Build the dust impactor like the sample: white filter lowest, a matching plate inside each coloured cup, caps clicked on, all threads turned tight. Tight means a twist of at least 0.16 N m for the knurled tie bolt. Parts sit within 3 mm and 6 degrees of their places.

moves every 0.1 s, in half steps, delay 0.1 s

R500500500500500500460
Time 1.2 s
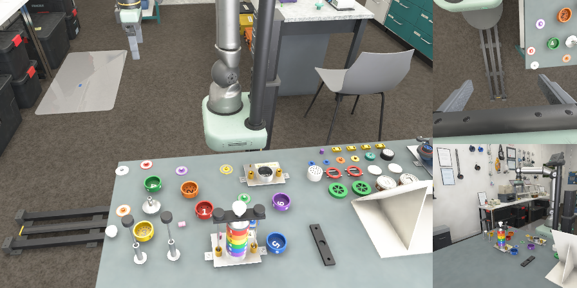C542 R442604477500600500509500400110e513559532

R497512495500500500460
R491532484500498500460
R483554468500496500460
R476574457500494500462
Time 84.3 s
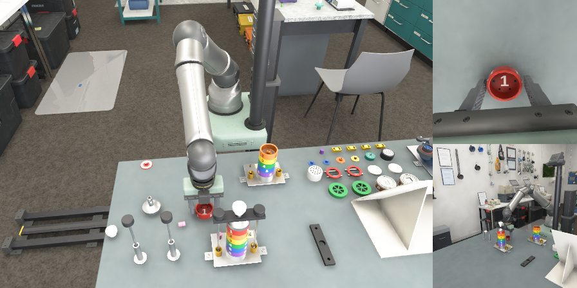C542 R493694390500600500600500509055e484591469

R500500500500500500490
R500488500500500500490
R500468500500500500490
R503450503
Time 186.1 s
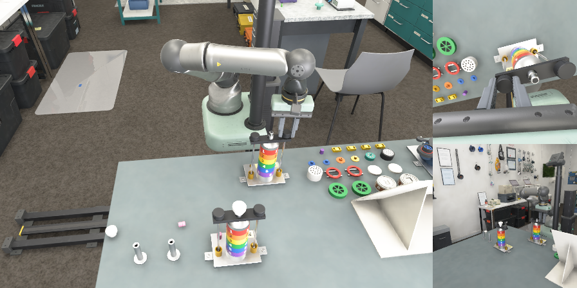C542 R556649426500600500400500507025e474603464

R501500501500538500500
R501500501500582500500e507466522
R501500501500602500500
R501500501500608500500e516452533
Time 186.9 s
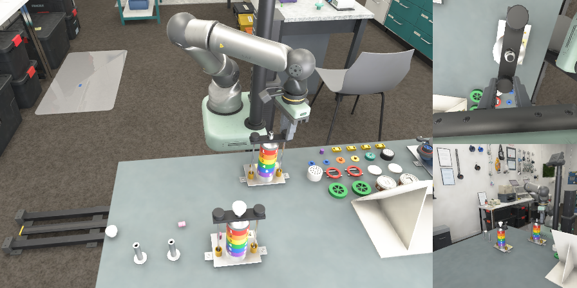C542 R556650426500600500485500599025e481585476

R501500501500608500500e533458538
R501500501500608500500
R501500501500608500500
R501500501500608500500e537468533
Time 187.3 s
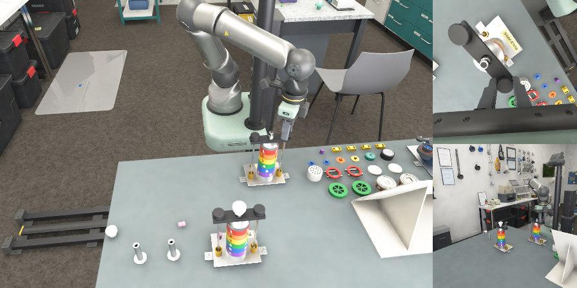C542 R556650426500600500564500577025e489576485

R501500501500608500500
R501500501500608500500
R501500501500606500500
R501500501500608500500e532482524
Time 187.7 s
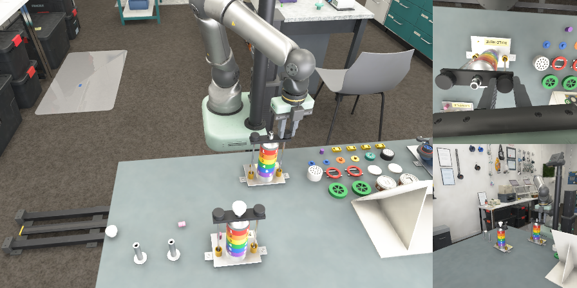C542 R556650426500600500600500504025e498570493

R501500501500608500500
R501500501500608500500
R501500501500608500500
R501500501500608500500
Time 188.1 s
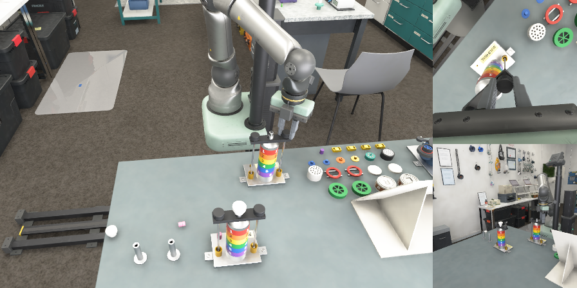C542 R556650426500600500570500428025e505567497

R501500501500606500500
R501500501500606500500
R501500501500608500500
R501500501500606500500
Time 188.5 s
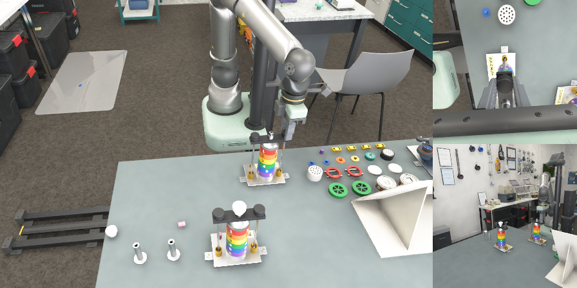C542 R556650426500600500494500400025e510565500

R501500501500570500500
R501500501500526500500
hold
hold
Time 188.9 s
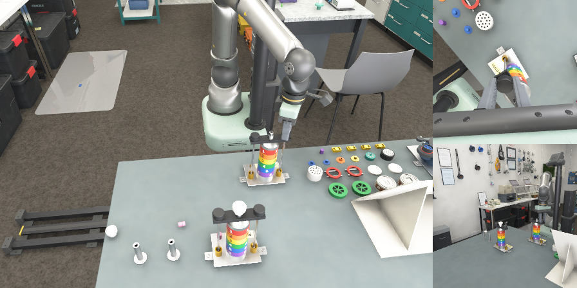C542 R556650426500600500462500407025e511565501

R501500501500498500510
R501500501500498500509
hold
R499500499
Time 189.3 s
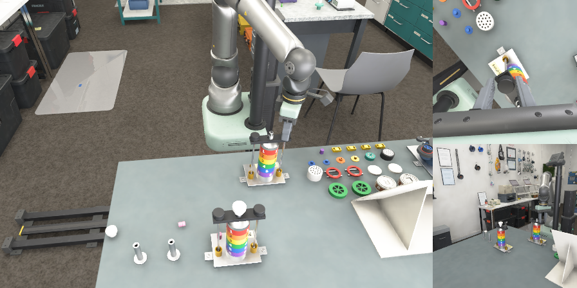C542 R556650426500600500463500407034e511565501

R499500499500482500500
R500500500500442500500e484504491
R500500500500408500500
R500500500500396500500
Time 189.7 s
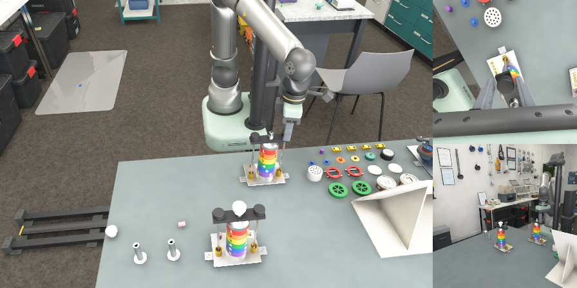C542 R556650426500600500502500400034e508566499

R501500501500394500500
R500500500500394500500
R499500499500394500500
R500502500501394501500e471512479
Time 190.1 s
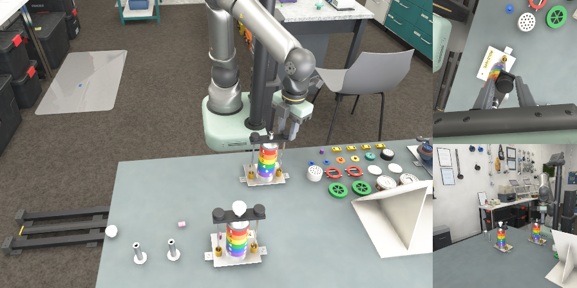C542 R556649426500600500575500434034e504567497

R500500500501394501500
R500500500500394500500
R500500500500394500500
R500500500500394500500e460522470
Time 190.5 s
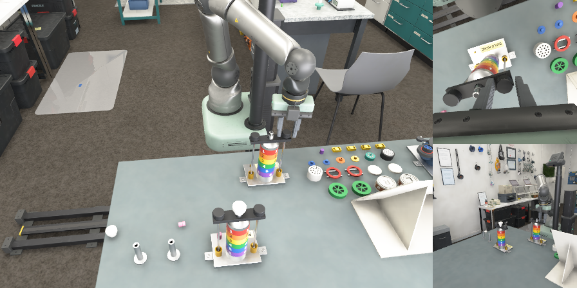C542 R556649426500600500600500510034e498570492

R500502500501394499500
R500502500500396500500
R500500500500396500500
R500500500500394500500e461538462
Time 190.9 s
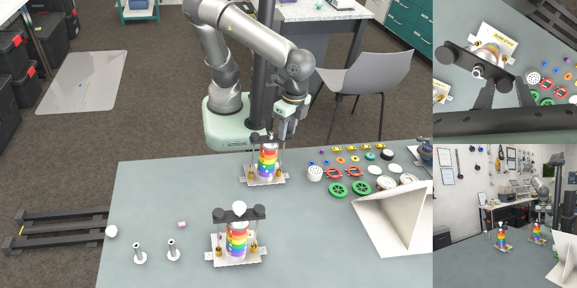C542 R556650426500600500561500579034e489576485

R500500500500394500500
R500500500500394500500e467542459
R500500500500394500500
R499502499500396500500e472546459
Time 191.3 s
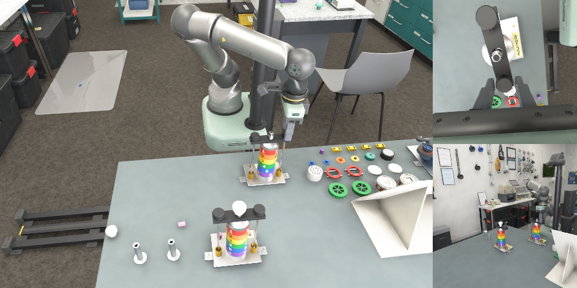C542 R556649426500600500483500599034e480585477

R501500501500396500500
R500500500500394500500e480548463
R500500500500394500500
R500502500500394500500e487548464
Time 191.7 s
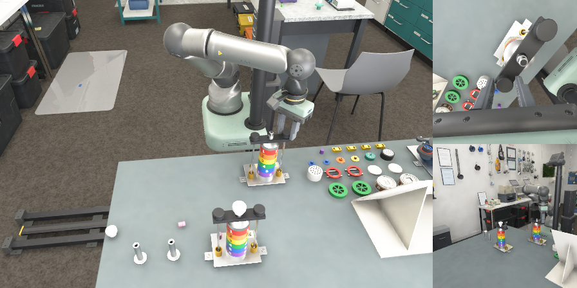C542 R556649426500600500417500555034e476596468

R501500501499408501500
R500500500500440500500
R500500500500468500500
hold
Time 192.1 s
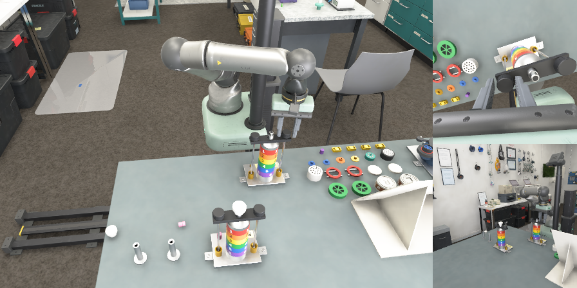C542 R556650426500600500400500508034e474602464

R501500501500498500500
R500500500500500500466
hold
hold
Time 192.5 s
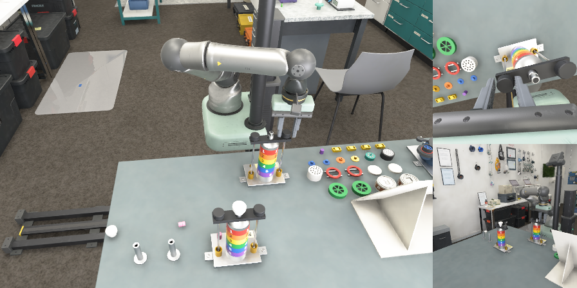C542 R556650426500600500400500507025e474602464

hold
R500500500500504500500
R500500500500538500500e502490507
R500500500500582500500
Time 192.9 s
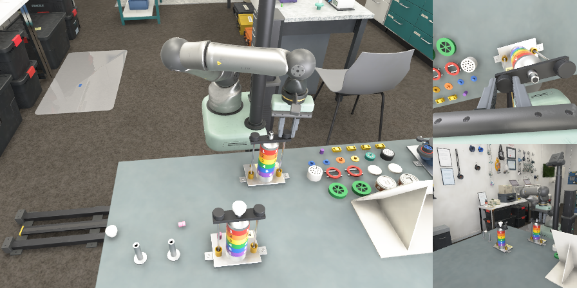C542 R556650426500600500402500519025e474601465

R500500500500602500500e512456532
R500500500500606500500
R500500500500608500500e519452536
R500500500500610500500
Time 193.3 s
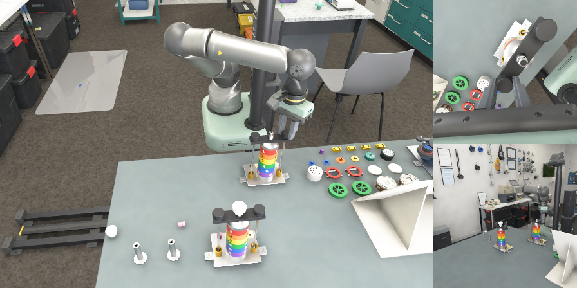C542 R556650426500600500447500585025e478591472

R500500500500608500500e526454537
R500500500500608500500
R500500500500608500500
R500500500500608500500e535462536
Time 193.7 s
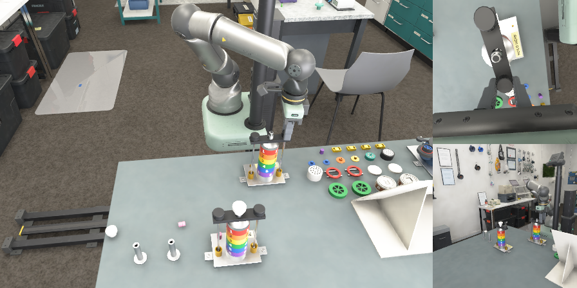C542 R556650426500600500527500596025e485580481

R501500501500608500500
R501500501500608500500
R501500501500606500500e539470532
R501500501500608500500
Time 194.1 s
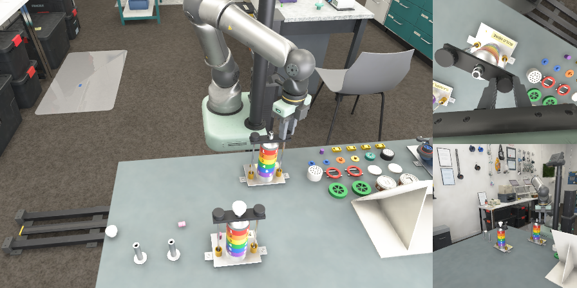C542 R556650426500600500590500544025e493573489

R501500501500608500500
R501500501501606501500
R501500501500608500500e531488520
R501500501500608500500
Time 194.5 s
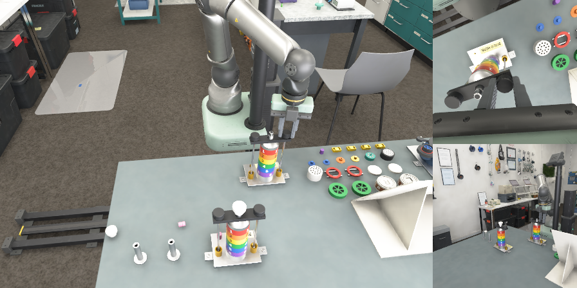C542 R556650426500600500593500463025e501568495

R501500501500608500500
R501500501500608500500
R501500501500606500500
R501500501500606500500
